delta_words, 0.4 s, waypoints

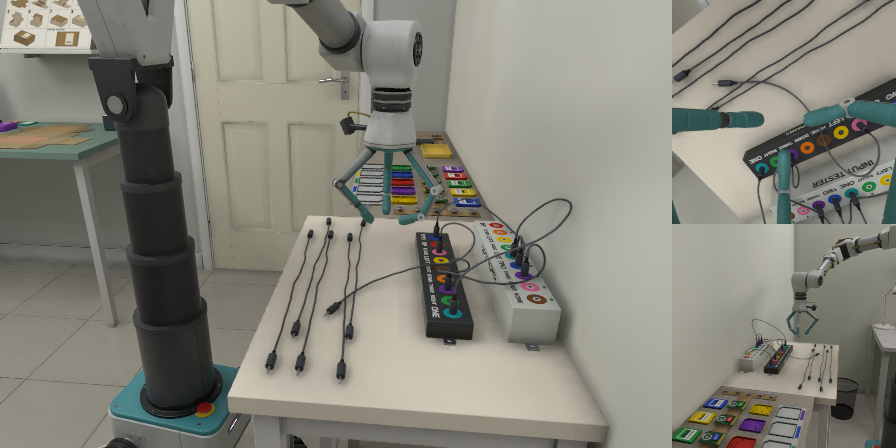R 85 314 742, 0 100 -1, 91 1 42, 47, tips 0 -30 167, 26 15 168, -25 15 167. Base. Camera 426, 0 38 93, 100 0 0

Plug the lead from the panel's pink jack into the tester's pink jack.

R left 80 down 42 near 69 tipnear 8 ccw 27 tipleft 11 open 1t500500500i501499500m500500500
